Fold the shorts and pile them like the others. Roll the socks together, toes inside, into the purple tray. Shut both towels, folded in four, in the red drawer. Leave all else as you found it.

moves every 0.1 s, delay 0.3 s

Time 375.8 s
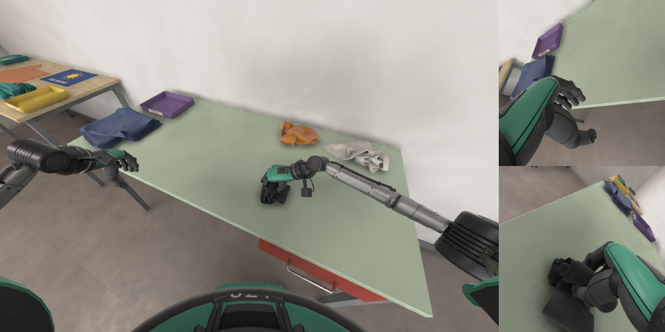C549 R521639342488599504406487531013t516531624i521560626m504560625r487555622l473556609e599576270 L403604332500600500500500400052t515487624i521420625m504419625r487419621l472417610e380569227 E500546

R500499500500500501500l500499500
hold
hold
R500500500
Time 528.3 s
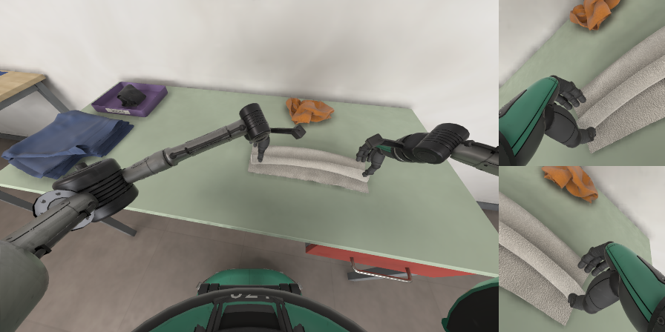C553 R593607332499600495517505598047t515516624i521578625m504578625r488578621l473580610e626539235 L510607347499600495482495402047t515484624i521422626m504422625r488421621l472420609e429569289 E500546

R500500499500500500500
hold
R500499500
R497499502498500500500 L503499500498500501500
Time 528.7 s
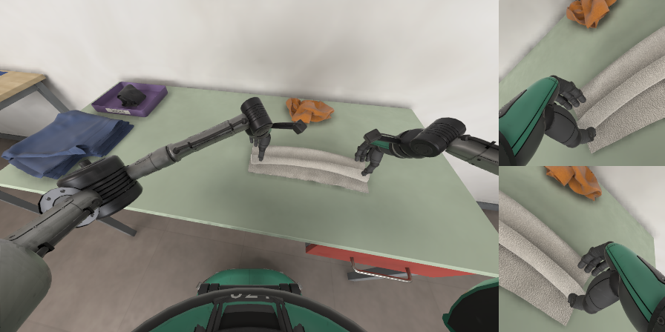C553 R592607333499600492517508598047t515516624i521578625m504578625r488578621l473580610e626543237 L510607348499600491482491402047t515484624i521422626m504422625r488421621l472420609e430569290 E500546

R493498505497500501500e495522506 L506498501497500501500
R489498507495500501500 L509497503495500501500
R486498508493500501500 L511497503493500501500
R485497509492500501500 L512497503492500502500
R486498508491500501500 L511498502491500502500
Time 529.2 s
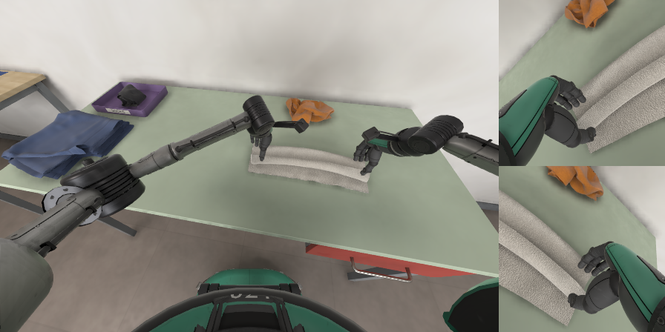C553 R591607334498599489517511598047t515516624i521578625m504578625r488578621l473580610e625547238 L511606348498599489483489402047t515484624i521422626m504422625r488421621l472420609e432568290 E500546

R489499506491500501500 L509499502491500501500
R491499505492500501500 L507500501492499501500
R494500504493500501500 L504500501493500501500
R497502502494500501500 L502501501494500501500
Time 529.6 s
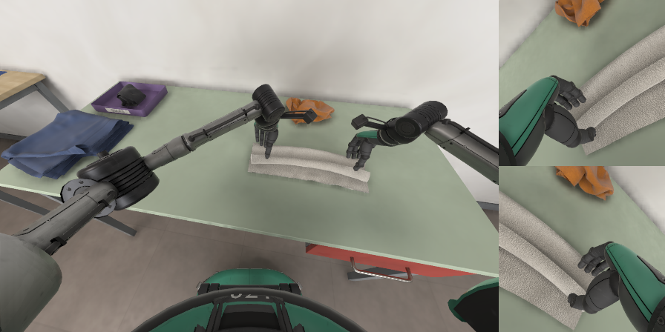C553 R585606336496597478517522596047t515516624i521578625m504578625r488578621l473580610e619559246 L516605348495597478483477404047t515484624i521422626m504422625r488421621l472420609e440565293 E500546

R499508500 L501507500
R500512500 L500512499
R500513499500500500500 L499514499
R499510498 L499511498
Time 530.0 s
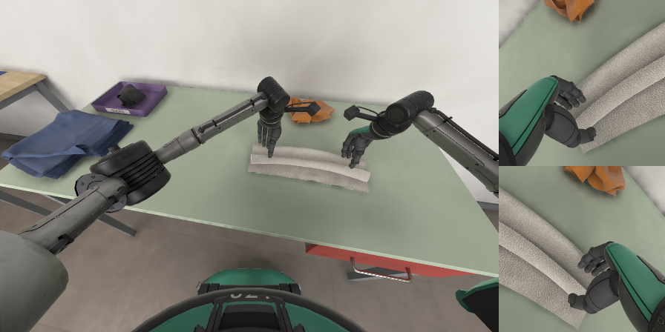C553 R582607337494594467517533593047t515516624i521578625m504578625r488578621l473580610e615563253 L518606348494594467484466407047t515484624i521422626m504422625r488421621l472420609e446563294 E500546

R498506494 L499506494e495501499
R498502489 L498502489e492502499
R498500486 L497500486
R497501484 L497501484
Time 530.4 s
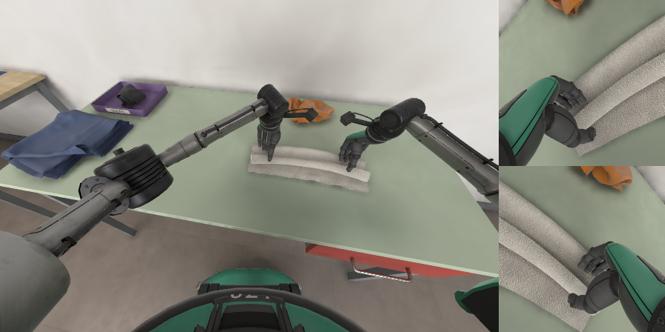C553 R582611337494594466517534593047t515516624i521578625m504578625r488578621l473580610e615564252 L518611348494594466484466407047t515484624i521422626m504422625r488421621l472420609e447565293 E500546

R497500485 L498500486
R498500486 L498500487
R498500487 L497500487
R498500487 L498500486
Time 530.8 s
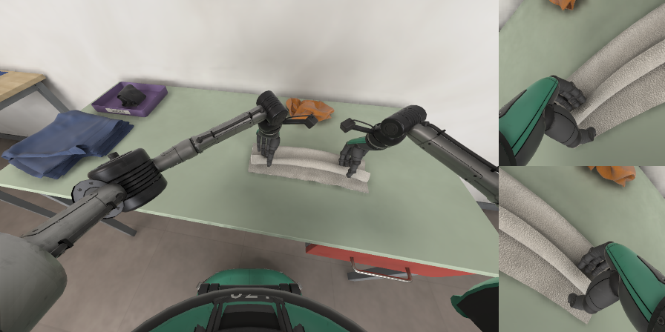C553 R581613332494594467517534593047t515516624i521578625m504578625r488578621l473580610e617562248 L517612343494594467484466407047t515484624i521422626m504422625r488421621l472420609e443567292 E500546

R498500487 L498500487
R498500487 L498500487
R498500486 L498500486
R497500486 L497500486
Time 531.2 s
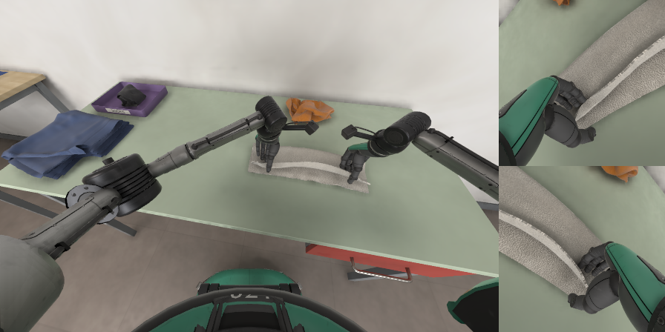C553 R580613327494594467517533593047t515516624i521578625m504578625r488578621l473580610e620559244 L516612337494594467484466407047t515484624i521422626m504422625r488421621l472420609e440569291 E500546

R497499487 L497499487
R497498488 L498498488
R498496490 L499496490
R499494491 L498493492
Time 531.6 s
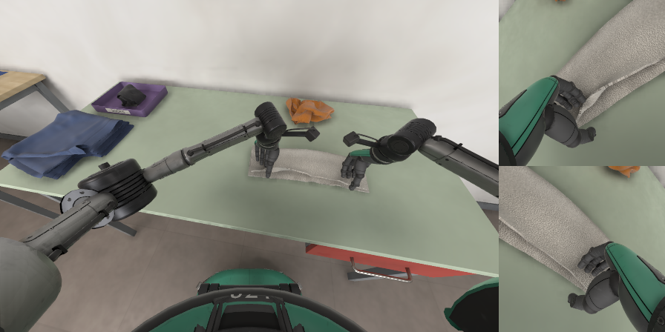C553 R579613321494594467517534593047t515516624i521578625m504578625r488578621l473580610e622555240 L515612332494594467484466407047t515484624i521422626m504422625r488421621l472420609e437571289 E500546

R499489493 L498490493
R499486494 L499487494
R499486495499500500500 L499485495
R499486495 L500485496
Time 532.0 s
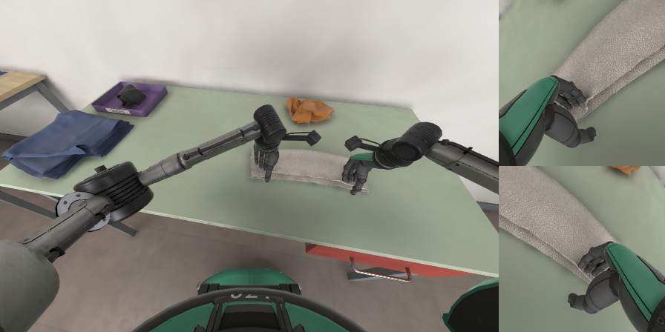C553 R578612317494594467517534593047t515516624i521578625m504578625r488578621l473580610e624550238 L514611328494594467484466407047t515484624i521422626m504422625r488421621l472420609e435572288 E500546

R500486496 L500486497
R500487497 L500487497e500493505
R500487498 L499487498
R500487498 L499487498
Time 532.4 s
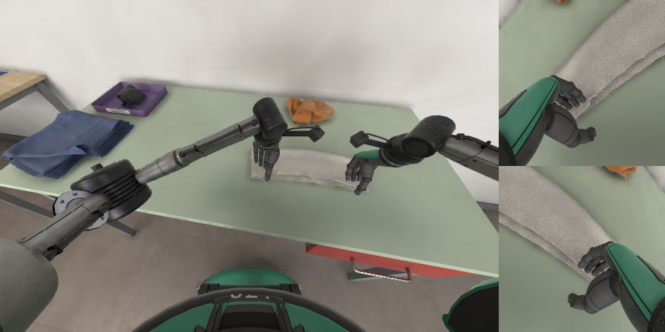C553 R578606315494594467517534593047t515516624i521578625m504578625r488578621l473580610e625546237 L514605325494594467484466407047t515484624i521422626m504422625r488421621l472420609e434571289 E500546

R500488498 L500487498
R499489498 L500489499e499490505
R500491500 L500491500e498488506
R500493500 L500494500e498490505
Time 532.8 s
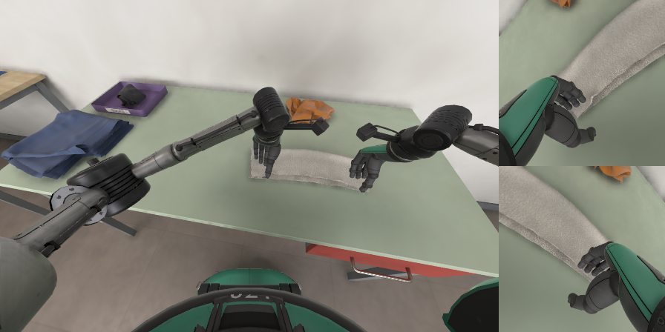C553 R578601313494594467517534593047t515516624i521578625m504578625r488578621l473580610e626541236 L514600324494594467484466407047t515484624i521422626m504422625r488421621l472420609e434568290 E500546

R500497500 L500497500e499495503
hold
hold
hold
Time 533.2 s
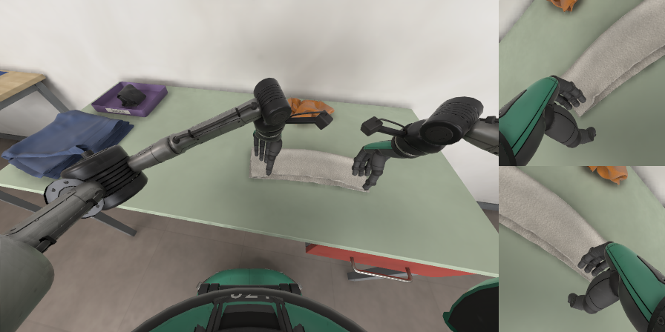C553 R578596313494594467517534593047t515516624i521578625m504578625r488578621l473580610e626539236 L514596324494594467484466407047t515484624i521422626m504422625r488421621l472420609e434564293 E500546

R498499501501498500500t500505500i500495500m500496500r500495500l500497500 L492498503501502500500
R495498503501495500500 L484495506502504499500
R491496505502493500500t500501500i500499500m500499500l500497500 L475492510504505499500
R488496506503491500500t501510499i500496500m500498500 L469490513506507498500
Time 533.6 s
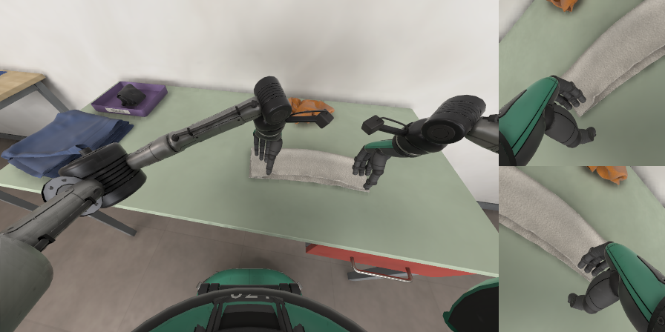C553 R578596313494594466517534593047t515516624i521578625m504578625r488578621l473580610e626539236 L514595324494594467484466407047t515484624i521422626m504422625r488421621l472420609e433564293 E500546

R485495507504490500500t500501500i500499500l500500499 L465489514507508498500
R484496507504490500500t500507499i500496500l500499500 L465490514506508498500
R483497508504489500500t499496500i500501500 L466492514506509498500
R482498509504488500500 L468494514507509498500
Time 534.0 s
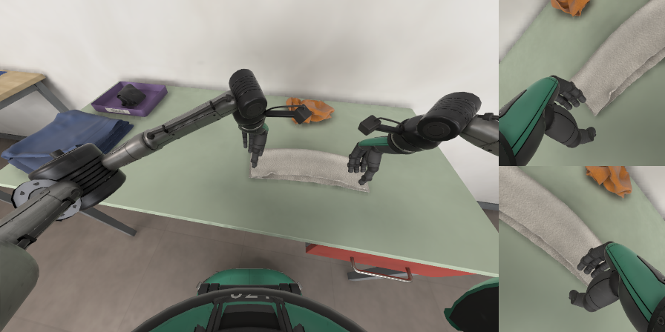C553 R574595315498595469506531595035t516524624i521573625m504574625r488574621l473576610e625544238 L503592329493596474475473407047t515484624i521422626m504422625r488421621l472420609e424563291 E500546

R481498509503487501500 L470495513506508497500
R480499509502486501500 L472496512505507497500
R477500510502485501500 L473497511505506497500e475494485
R475500511503485501500 L474497511504506497500
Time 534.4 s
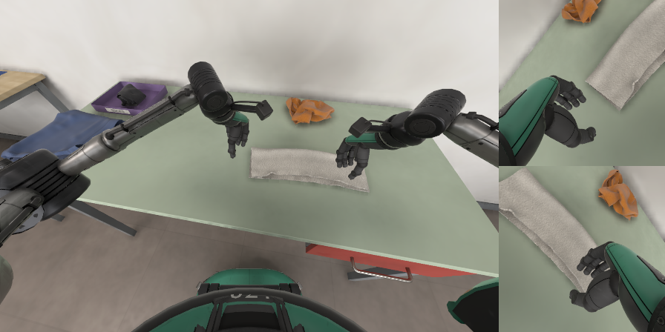C553 R568594319502597474492526596036t515522624i521572625m504573625r488574621l473576610e623552242 L490589335493598483464482408047t515484624i521422626m504422625r488421621l472420609e410561286 E500546

R474499511503484501500 L474497511504507497500
R473499511503484502500 L475498510504507497500
R473500512502485502500 L476498510505507497500
R472500512502485501500 L477498510505507497500
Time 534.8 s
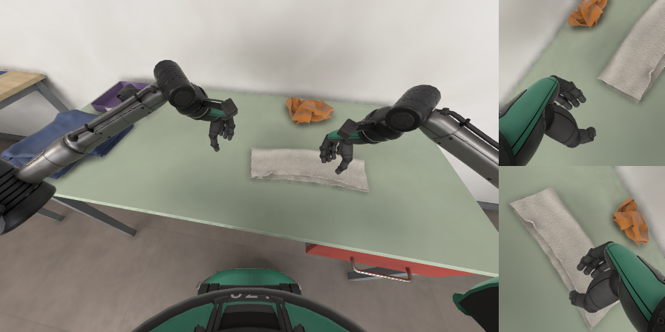C553 R557594324506597479469522592037t515520624i521573625m504573625r488574621l473575610e618560249 L478587340496600491453491412047t515484624i521422626m504422625r488421621l472420609e399559279 E500546

R472499511503485501500 L478498510505507497500
R471499511503484502500 L478499509505506496500
R472499511502484502500 L479499509505506496500
R472500511502485501500 L480499509504507497500
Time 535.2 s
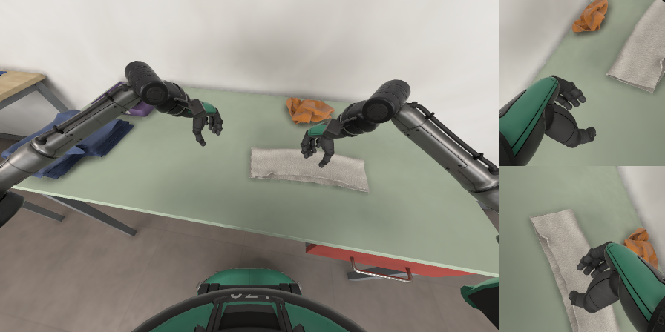C553 R547594328509598482451520585038t515520624i521573625m504573625r488574621l473575610e611566258 L469586344499600498445498416047t515484624i521422626m504422625r488421621l472420609e392558273 E500546

R474500510503485501500 L481499509504507497500
R475500510503485502500 L481500509504507497500
R475501509502485502500 L482500509504506497500
R476503509501484501500 L483500509503506497500
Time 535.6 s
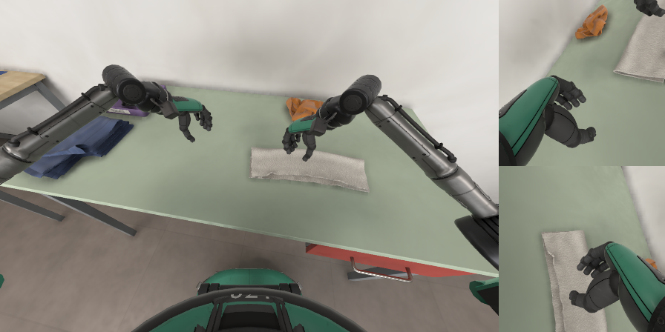C553 R536594333511599487433516572038t515520624i521573625m504573625r488574621l473575610e604569266 L460586349504600504437506422047t515484624i521422626m504422625r488421621l472420609e387556267 E500546

R476506509500484501500 L483501509503506497500
R477508509500485501500 L483502509503505497500
R477510509501485501500 L484502509503505497500
R477512508501484501500 L485502509502506497500
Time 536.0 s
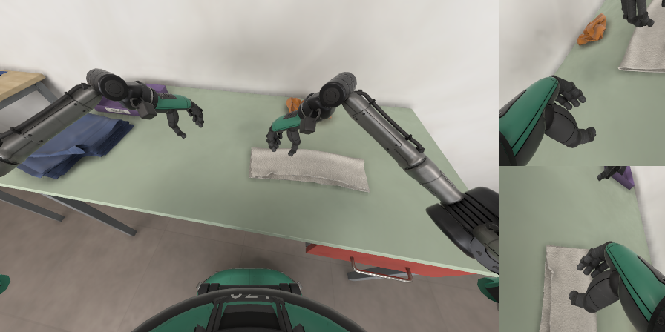C553 R524595338511599493416513553038t515520624i521573625m504573625r488574621l473575610e596571273 L452586353510599510430514430047t515484624i521422626m504422625r488421621l472420609e384556264 E500546

R477514508501484501500 L486503509502506497500
R478516508501485501500 L487503509503506497500
R480514508501486500500 L488503508503505497500
R483513506500488500500 L490502506502504497500
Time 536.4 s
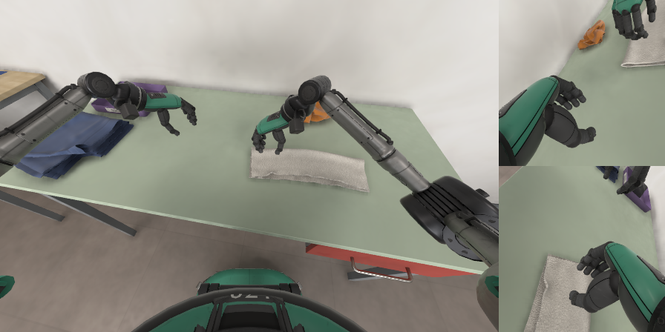C553 R514599342512599496406512532038t515520624i521573625m504573625r488574621l473575610e587572279 L446587357515598512425519437047t515484624i521422626m504422625r488421621l472420609e384556263 E500546

R487510504500490501500 L493502505501503498500
R491507503501493501500 L495502503501503499500
R495503501
R498501500500499500500
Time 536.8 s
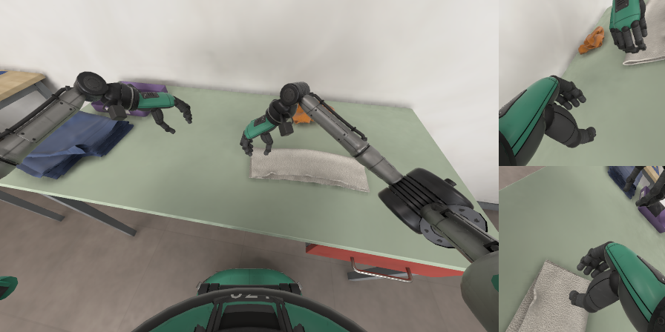C553 R506606345512599498402512513038t515520624i521573625m504573625r488574621l473575610e579572283 L441588360520597514422525443047t515484624i521422626m504422625r488421621l472420609e385558263 E500546

hold
hold
R499503500
R498508501
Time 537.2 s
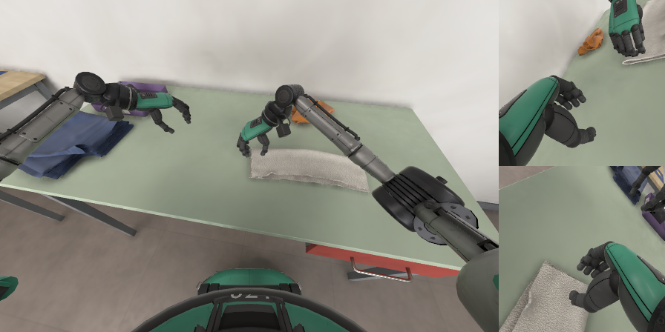C553 R504607345512599499401512508038t515520624i521573625m504573625r488574621l473575610e576572285 L440589361521597515421526445047t515484624i521422626m504422625r488421621l472420609e386559264 E500546

R496513501500499500500
R496516501
R497518500
R499516500
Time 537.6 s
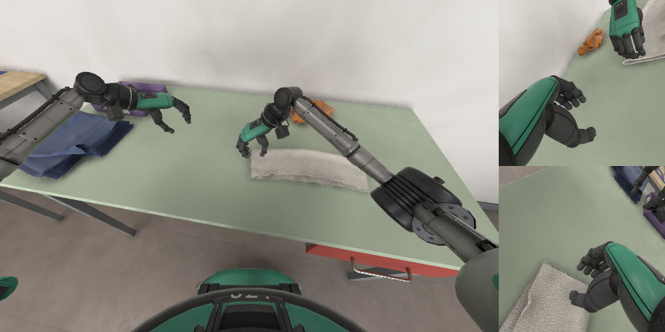C553 R503609346512599499401512509038t515520624i521573625m504573625r488574621l473575610e575572284 L440589361521597515421525445047t515484624i521422626m504422625r488421621l472420609e386559264 E500546

R500513500501499500500
R500509500
R500504499500500500500
hold
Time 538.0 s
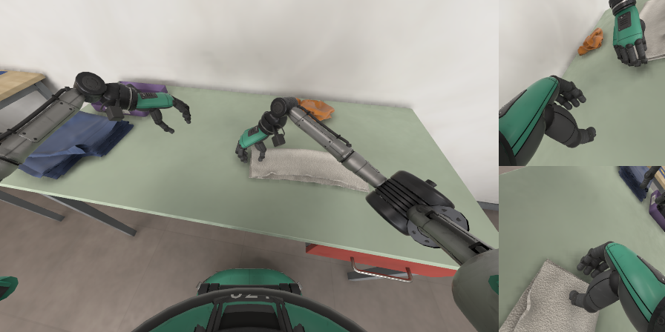C553 R502616346512599499401512508038t515520624i521573625m504573625r488574621l473575610e573574284 L440589361521597515421525445047t515484624i521422626m504422625r488421621l472420609e386559264 E500546

Rt501501501i500501501 L500500501
R500502500
hold
R501503500t501504500i500498501m500498501r500498500l500499500
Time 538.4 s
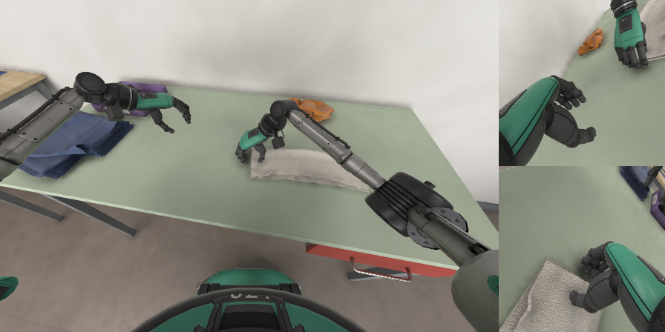C553 R502617346512599499401512507038t514520624i521572625m504573625r488574621l473575610e573575283 L440589361521597515421526445047t515484624i521422626m504422625r488421621l472420609e386559264 E500546

R502503500t500507499i500495500m500496500r500496500l500497500
R503503500i500494499m500495500r500496500
R504503499500500499500t500506500i500493500m500495500r500496500l500497500
R504503499500500498500i500495500m500496500r500496500l500496500
R504502499t500504500i500495500m500495500r500496500l500496500
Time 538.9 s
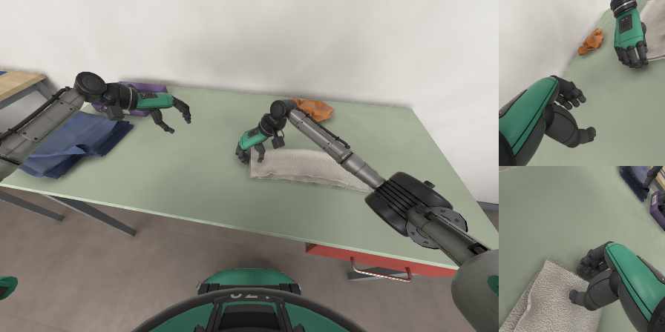C553 R502617346511599499401511507035t515521625i521571626m504572625r488572621l473575610e573575284 L440589361521597515421526445047t515484624i521422626m504422625r488421621l472420609e386559264 E500546

R504503500500500498500t500505500i500494500m500495500r500496500l500495500
R503503500500500498500t500505500i500494500m500495500r500496500l500495500
R503502500499500498500t500505500i500494500m500495500r500496500l500494500
R504502499499500498500t500506500i500493500m500495500r500496500l500494500 L500500500
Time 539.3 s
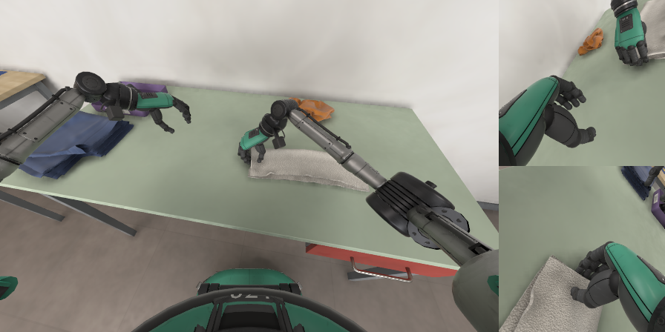C553 R503617346513599500401513507021t515528625i521564626m504565625r488566621l473570610e574575283 L440589361521597515421526445047t515484624i521422626m504422625r488421621l472420609e386559264 E500546

R503503499499500497500t500506500i500493500m500495500r500496500l500494500
R503503500500500496500t500506500i500492499m500495500r500496500l500494499
R503503500500500496500i500491498m500495500r500496500l500494499
R504503500500500496500t500502499i500494498m500494499r500496500l500494500
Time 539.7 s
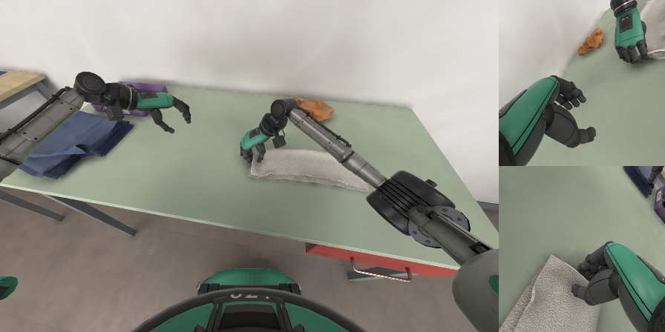C553 R504617346515599499401515507010t515533625i521557626m504559625r488561621l472562610e574574284 L440589361521597515421526445047t515484624i521422626m504422625r488421621l472420609e386559264 E500546

R504503500499500495500i500496499m500494500r500496500l500495500
R504503500499500494500m500494499r500495500l500495500
R503503499499500494500t501506499i499497499m500498499r500495500l501496500
R502502499500500496500t502522493i498488495m501496497r500493500
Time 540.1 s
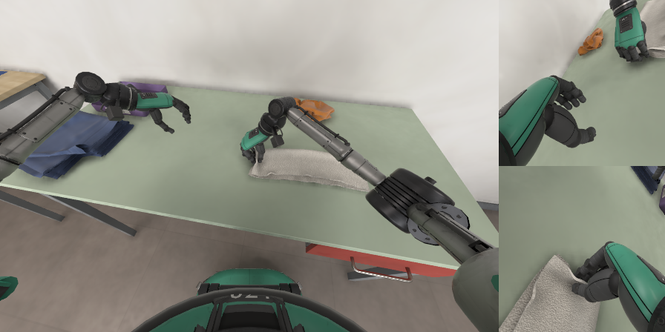C553 R505617346520598499402520507004t515533626i522552626m504554626r488556621l472555609e573573285 L440589361521597515421526445047t515484624i521422626m504422625r488421621l472420609e386559264 E500546

R502502500500500498500t505538483i497480491m501492495
Rt507547473i497474486m501489493
hold
Rt507545474i496474486m501489494
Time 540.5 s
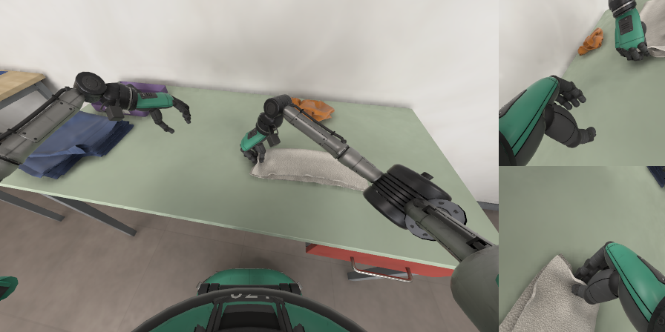C553 R506618346527596498404527507003t514533625i521550626m504550625r488550622l473549609e572572286 L440589361521597515421526445047t515484624i521422626m504422625r488421621l472420609e386559264 E500546

hold
hold
R501498499500500501500
R501493499500500502500
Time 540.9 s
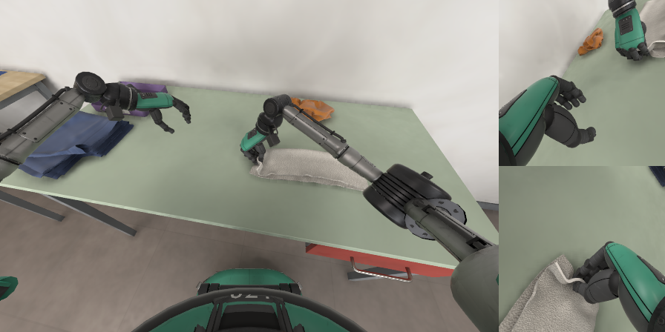C553 R506618346528596499404528507000t514536624i522550626m503549624r488547622l473549609e572572286 L440589361521597515421526445047t515484624i521422626m504422625r488421621l472420609e386559264 E500546

R502487499500500504500
R503481499500500505500
R504478499500501506500
R506478499500501506500
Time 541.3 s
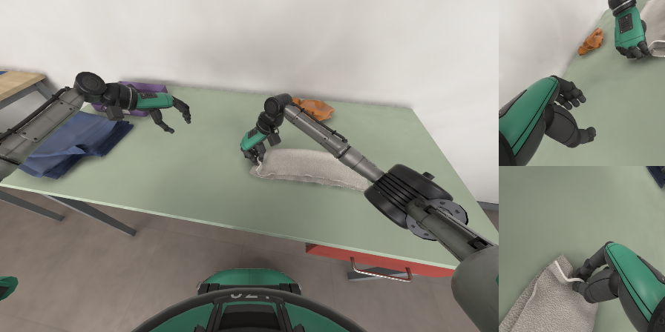C553 R506617345527596499404527507000t515536624i522550626m508549625r488547622l473549609e572572286 L440589361521597515421525445047t515484624i521422626m504422625r488421621l472420609e386559264 E500546

R508479499500501506500e514495497
R510479499500501506500
R513479499500502507500
R514480499500502507500
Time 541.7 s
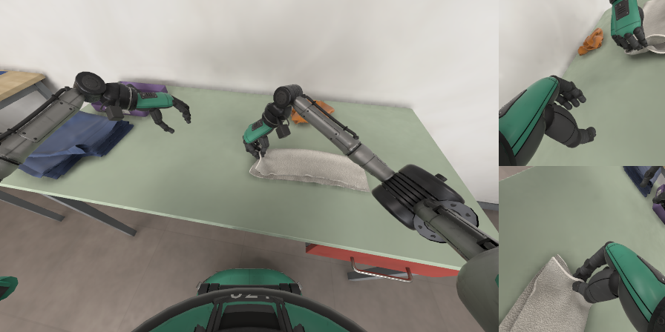C553 R508608345519598499402519508000t515537624i522550626m508549625r488547622l473549609e576571285 L440589361521597515421526445047t515484624i521422626m504422625r488421621l472420609e386559264 E500546

R514481499501501506500
R514482499501501506500
R515483498500501506500
R516483498500501506500
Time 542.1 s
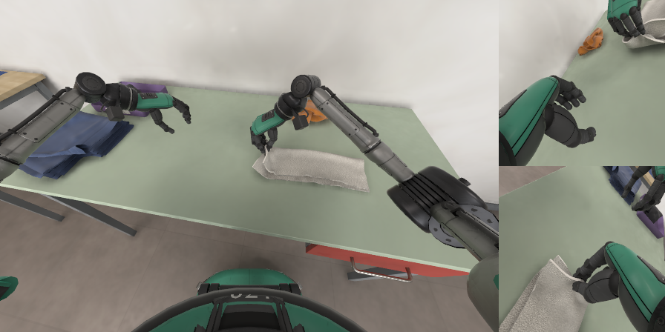C553 R512600345509600499401509510000t515537624i522550626m508549625r488547622l473549609e582570283 L440589361521597515421526445047t515484624i521422626m504422625r488421621l472420609e386559264 E500546

R517484498500501506500
R517485498500501506500
R518486498500501506500
R519486498501501505500
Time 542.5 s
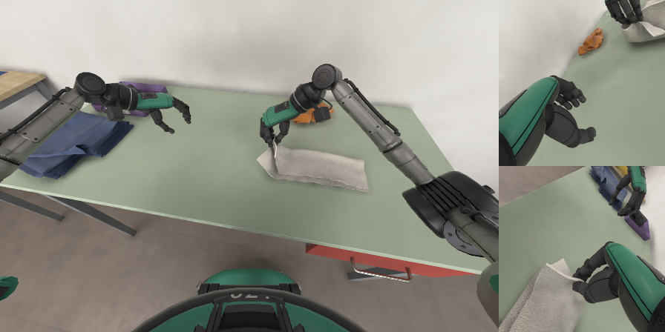C553 R518592344500600500401500511000t515537624i522550626m508550625r488547622l473549609e588569280 L440589361521597515421526445047t515484624i521422626m504422625r488421621l472420609e386559264 E500546

R518488498501501505500
R516490498500501505500
R513492498
R509494499500500502500
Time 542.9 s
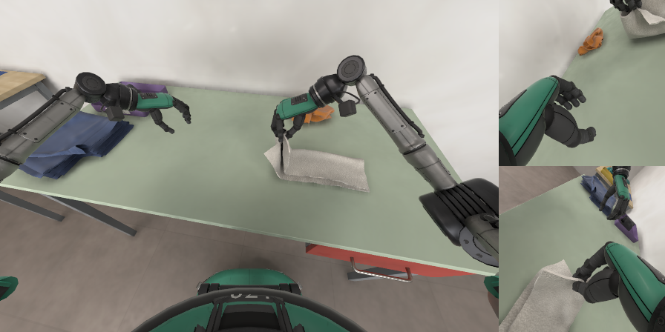C553 R525586344492600502401492513000t515537624i522550626m508550625r488547622l473549609e594569276 L440589361521597515421526445047t515484624i521422626m504422625r488421621l472420609e386559264 E500546

R505497499
hold
hold
hold
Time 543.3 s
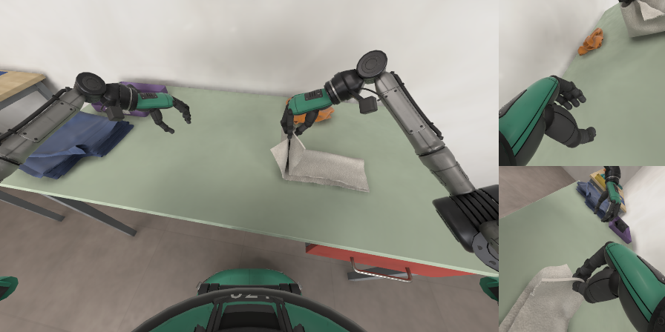C553 R531583343487599502402487513000t515537624i522550626m508550625r488547622l473549609e597569273 L440589361521597515421526445047t515484624i521422626m504422625r488421621l472420609e386559264 E500546

hold
hold
hold
hold
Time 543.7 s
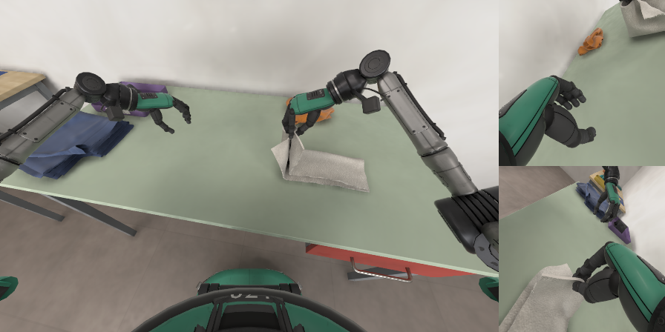C553 R531583343486599502402486513000t515537624i522550626m508550625r488547622l473549609e598569273 L440589361521597515421525445047t515484624i521422626m504422625r488421621l472420609e386559264 E500546

hold
R503496499500501501500
R507493499500501502500
R513490498500501502500
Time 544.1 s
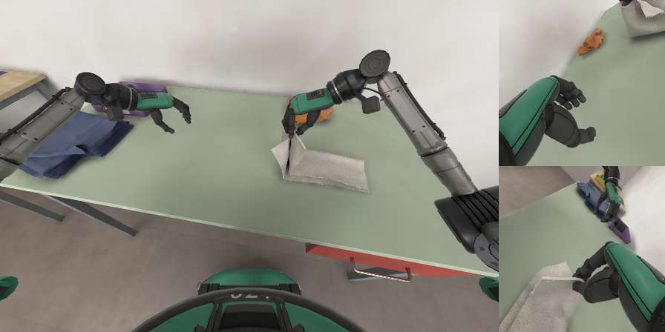C553 R531583343486599502402486513000t515537624i522550626m508550625r488547622l473549609e598569273 L440589361521597515421525445047t515484624i521422626m504422625r488421621l472420609e386559264 E500546

R517488497500501503500
R519487496501501503500
R519489496501501503500
R520490496500501503500
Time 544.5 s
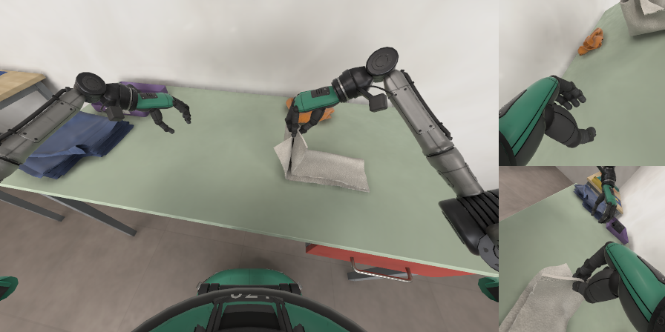C553 R534580342485599502402484515000t515537624i522550626m508550625r488547622l473549609e599568272 L440589361521597515421526445047t515484624i521422626m504422625r488421621l472420609e386559264 E500546

R520492497500501503500
R520495497500501504500
R520497496500501504500
R521499496501500504500
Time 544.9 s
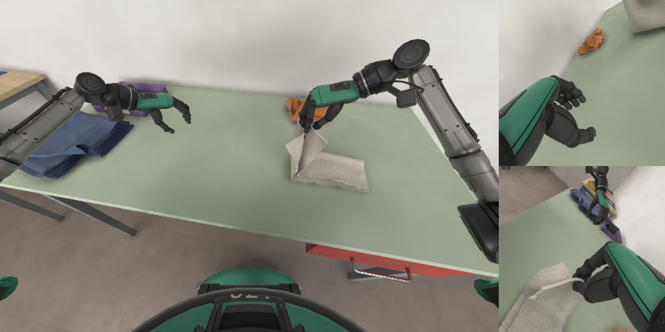C553 R542575341480598504403480516000t515537624i522550626m508550625r488547622l473549609e604567268 L440589361521597515421526445047t515484624i521422626m504422625r488421621l472420609e386559264 E500546

R522501495501500505500
R522504494501500506500
R522505494501500505500
R522506494500500505500
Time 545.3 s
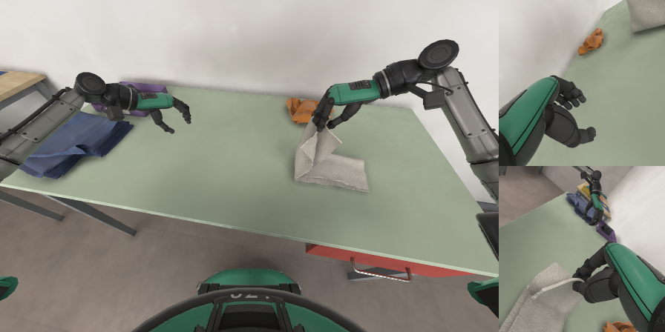C553 R550574339475597505405474517000t515537624i522550626m508550625r488547622l473549609e607567263 L440589361521597515421526445047t515484624i521422626m504422625r488421621l472420609e386559264 E500546

R522506494500500506500
R521508493501500506500
R520508493501500505500e506500486
R520508493500500505500e506500488
